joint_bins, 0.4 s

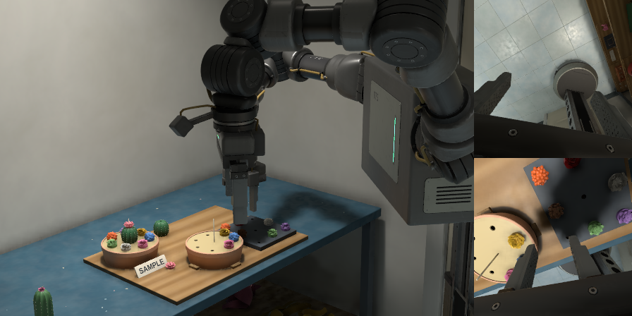R joints 95 64 -115 125 -72 -10 30, 385 -400 118, 1 0 -100, -87 -49 -1, 44. L joints -30 143 38 97 -78 42 133, 487 399 451, 0 0 -100, 0 -100 0, 110. Torso joints 849. Camera 601 1545 897, -10 -95 -31, -99 11 -2

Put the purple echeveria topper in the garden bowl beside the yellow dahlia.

122 166 124 154 126 111 57 103 128 128 128 128 128 128 128 255 128
